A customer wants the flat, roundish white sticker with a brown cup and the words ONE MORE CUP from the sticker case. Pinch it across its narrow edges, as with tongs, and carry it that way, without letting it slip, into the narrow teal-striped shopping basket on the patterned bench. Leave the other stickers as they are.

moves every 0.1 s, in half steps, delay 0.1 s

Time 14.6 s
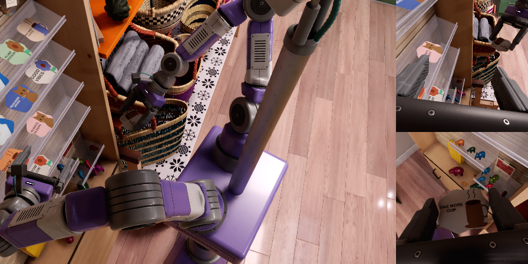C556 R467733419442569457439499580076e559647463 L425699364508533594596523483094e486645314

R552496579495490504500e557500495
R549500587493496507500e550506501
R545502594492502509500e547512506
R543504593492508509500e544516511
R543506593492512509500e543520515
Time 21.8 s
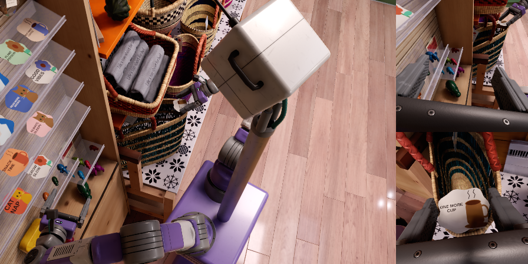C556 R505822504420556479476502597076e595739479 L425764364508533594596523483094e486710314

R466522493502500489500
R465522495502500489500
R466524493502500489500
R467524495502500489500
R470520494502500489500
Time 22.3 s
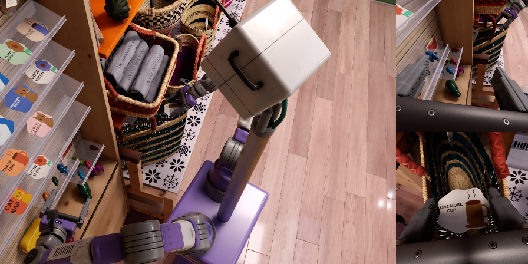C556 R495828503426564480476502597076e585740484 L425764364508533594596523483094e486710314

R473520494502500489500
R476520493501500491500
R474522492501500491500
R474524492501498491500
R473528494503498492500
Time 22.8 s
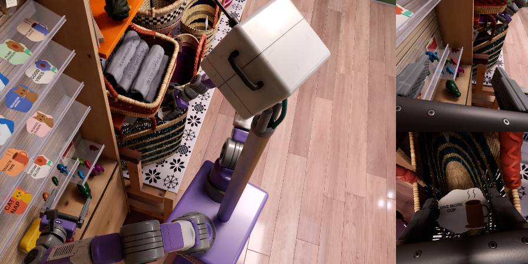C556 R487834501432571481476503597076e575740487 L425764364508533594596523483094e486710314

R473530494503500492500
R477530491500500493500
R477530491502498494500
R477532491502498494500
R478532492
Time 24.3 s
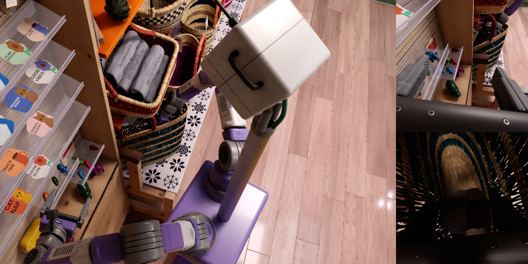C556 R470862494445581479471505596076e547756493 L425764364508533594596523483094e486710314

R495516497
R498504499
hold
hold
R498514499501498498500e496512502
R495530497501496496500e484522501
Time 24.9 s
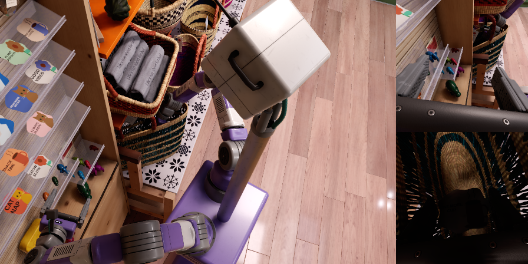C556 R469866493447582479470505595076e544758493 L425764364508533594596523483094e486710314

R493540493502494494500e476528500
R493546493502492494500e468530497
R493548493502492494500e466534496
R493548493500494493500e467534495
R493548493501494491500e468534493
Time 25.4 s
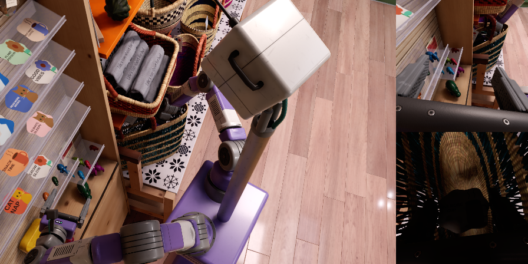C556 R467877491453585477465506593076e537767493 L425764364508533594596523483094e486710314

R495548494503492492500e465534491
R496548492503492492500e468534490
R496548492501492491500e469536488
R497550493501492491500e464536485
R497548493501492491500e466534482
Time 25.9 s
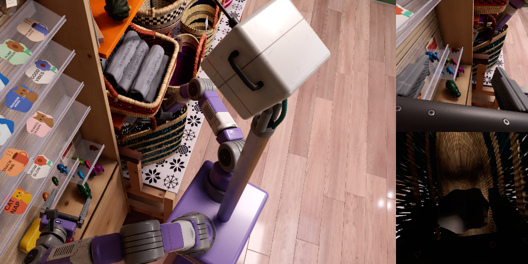C556 R466891489462589475459508591076e528777490 L425764364508533594596523483094e486710314

R499546494502492489500e469534481
R498542496502492489500
R499532497503494492500
R501524496502496494500
R499520497501496496500
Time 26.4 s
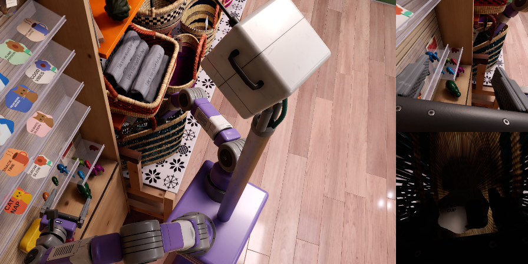C556 R465903488472592474453511588076e519786485 L425764364508533594596523483094e486710314

R499520497501496496500
R501520498501496496500
R501518498501496496500
hold
R498502499
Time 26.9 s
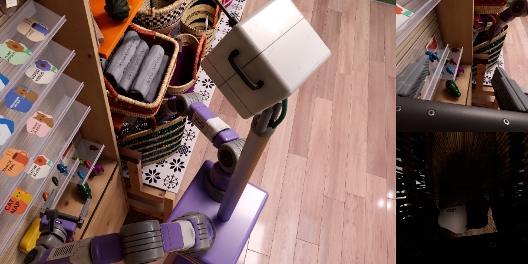C556 R465908487477593473450512586076e516792482 L425764364508533594596523483094e486710314

hold
hold
R500500500500500500510
R500500500500500500507
hold
hold
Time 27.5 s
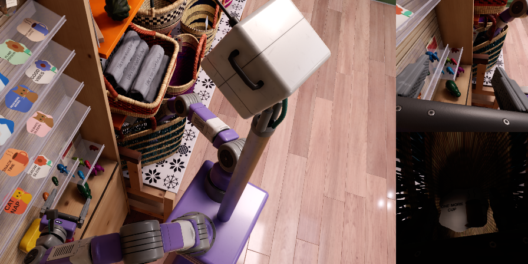C556 R465908487477594473450512586084e516792482 L425764364508533594596523483094e486710314

hold
hold
hold
hold
R501484503501504503500
R501464506502508508496
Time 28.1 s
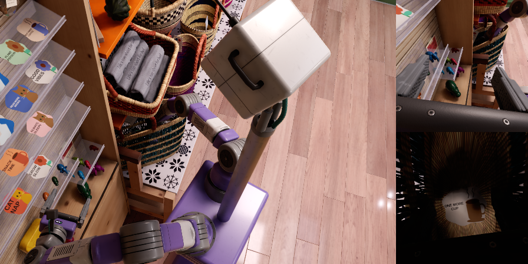C556 R465909487477594473450512586083e516792482 L425764364508533594596523483094e486710314

R502442508498512513500
R502428508496514517493
R502422511498514518500
R505422511497514515500
R506428512497512512500
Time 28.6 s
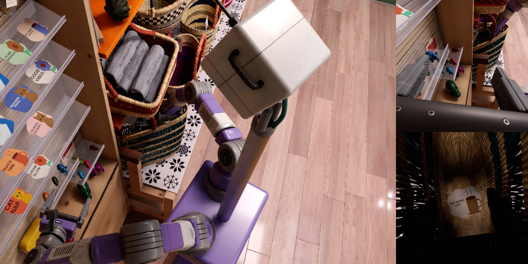C556 R466892489463589476459507591072e526777489 L425764364508533594596523483094e486710314

R508432510498510511500
R509436508498510511500
R509436511498510511500
R511432512498508511500
R514430512498508511500
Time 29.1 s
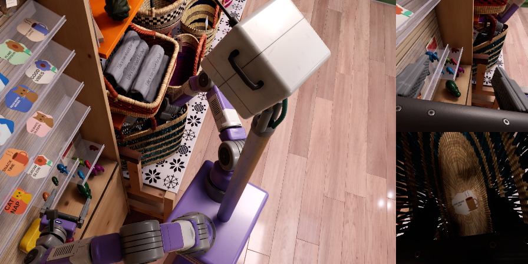C556 R468873492451584479468505595072e539763493 L425764364508533594596523483094e486710314

R516438511497506508500
R519446511498504506500
R519452511500504507500
R520454509500504507500
R520456509498502506500
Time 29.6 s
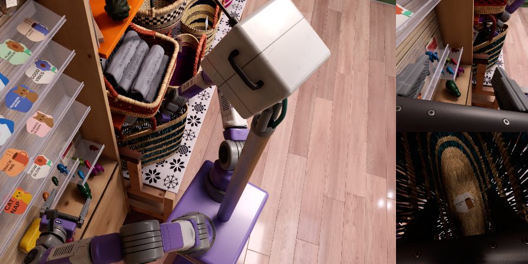C556 R473856495443580481473504596072e552752492 L425764364508533594596523483094e486710314

R522458510499502504500
R524458511499502504500e543478491
R525458510498502506500e547482491
R528460509497502508500e544480489
R529460510499502509500e544480489
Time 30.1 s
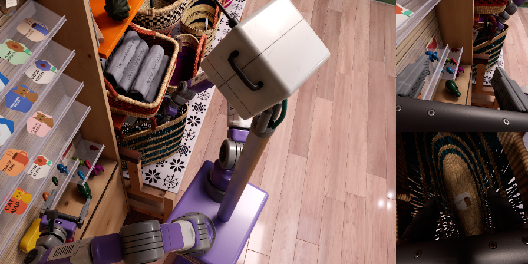C556 R479844498438577482475503597072e563745490 L425764364508533594596523483094e486710314

R532462510499502509500e547486488
R534464511499500509500
R534468511498500511500
R534470511498500511500
R538472509497500512500
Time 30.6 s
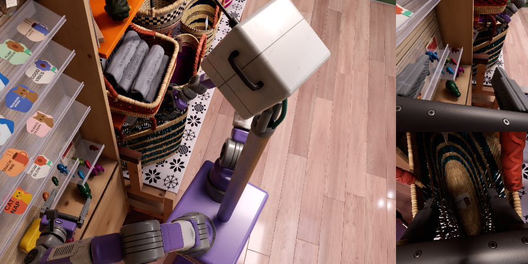C556 R488834501432571482476502597072e576741486 L425764364508533594596523483094e486710314

R539470507497502515500
R540472508497502515500
R543472508498500513500
R546472507498500513500
R550472508498500513500
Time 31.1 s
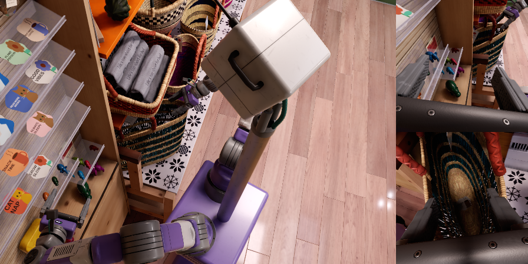C556 R499825503423561481477502597072e590740482 L425764364508533594596523483094e486710314

R558470508498498513500
R563466507497498512512e544496472
R570468507498498511500
R576470506498496511522
R577472504498496511500
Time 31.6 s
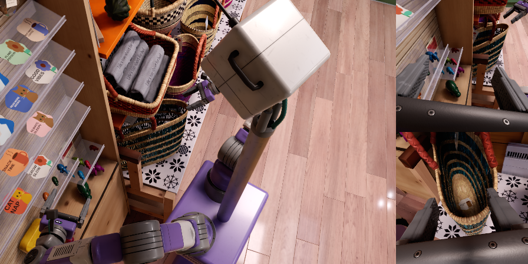C556 R516817506417551479476501597072e602738474 L425764364508533594596523483094e486710314

R571478505499496509500
R554484503499498509500
R535490502498498506500
R516496501
hold
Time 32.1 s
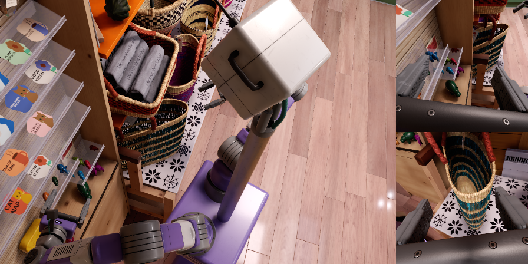C556 R533811507414544476473500596094e608737468 L425764364508533594596523483094e486710314

hold
R500500500
hold
hold
hold
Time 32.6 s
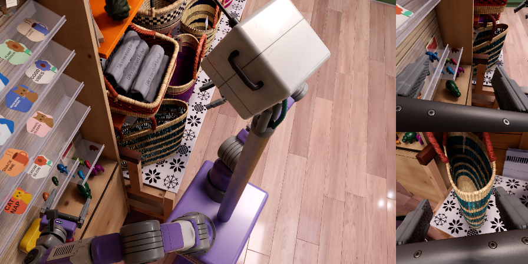C556 R534811507414544476473500596094e608737468 L425764364508533594596523483094e486710314

hold
hold
hold
hold
hold
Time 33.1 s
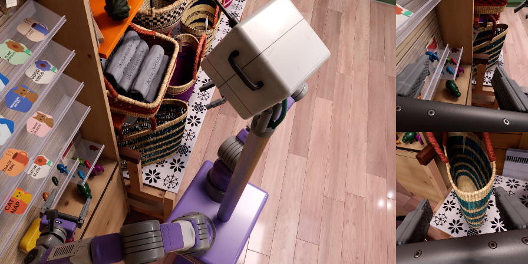C556 R534811507414544476473500596094e608737468 L425764364508533594596523483094e486710314

done
